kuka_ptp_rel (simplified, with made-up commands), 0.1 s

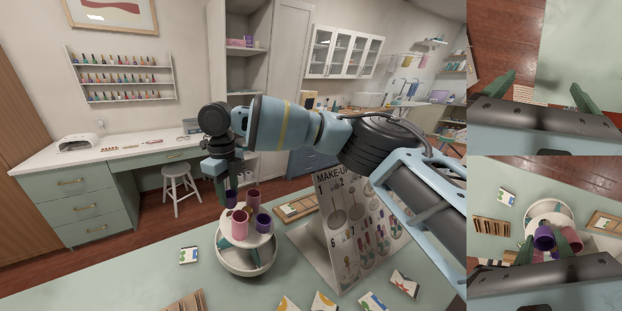R joints 138 27 -95 86 109 -102 -152, 527 -147 189, -11 -8 -99, 52 -85 1, 40. L joints 140 91 -89 127 -77 107 -142, 344 428 170, 1 0 -100, 0 -100 0, 110. Torso joints 361. Base. Camera 215 -34 473, 83 -33 -44, -37 -93 0

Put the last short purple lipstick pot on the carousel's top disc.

R: PTP_REL {A1 -0.50, A2 0.19, A3 -0.11, A4 0.37, A5 -0.37, A6 0.29, A7 -0.06}
R: GRIP(36.7)
